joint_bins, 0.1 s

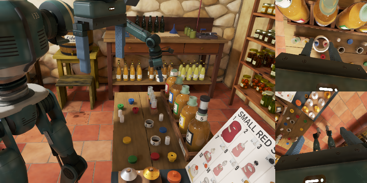R joints 118 13 -97 62 -66 102 -130, 526 -69 508, 0 0 -100, 0 -100 0, 110. L joints 45 92 -65 94 80 -58 37, 390 576 203, 22 14 -97, 50 -87 -1, 45. Torso joints 450. Base. Camera 813 -419 655, -44 77 -45, 86 51 3

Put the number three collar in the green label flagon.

128 128 128 128 128 128 128 255 142 116 128 118 125 115 120 101 128 128 128 128
